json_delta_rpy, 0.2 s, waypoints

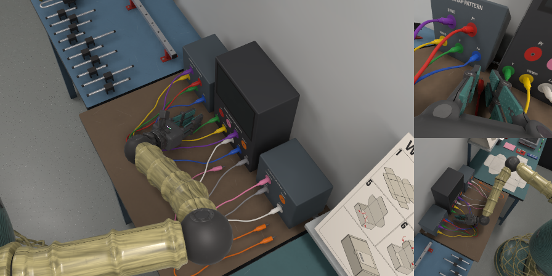R 789 95 30, 91 28 -31, 29 -96 0, 22. Camera 367 -743 1333, 27 48 -83, 87 -49 0

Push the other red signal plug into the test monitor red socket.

{"arm": {"position": {"x": 0.1, "y": -0.2, "z": -0.2}, "grip": 0.00}}
